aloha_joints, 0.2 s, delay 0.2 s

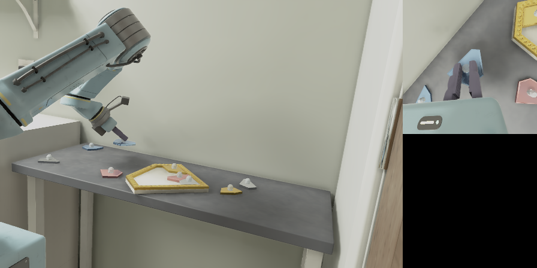R joints 29 54 63 114 -138 94 -82, 625 15 82, 58 -48 -66, -64 -77 0, 14. Torso joints 424. Camera -265 -555 329, 93 31 -20, 34 -94 9
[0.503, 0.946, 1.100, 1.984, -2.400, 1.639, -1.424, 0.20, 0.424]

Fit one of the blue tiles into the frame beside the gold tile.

[0.730, 0.941, 1.179, 2.139, -2.509, 1.375, -1.485, 0.00, 0.424]
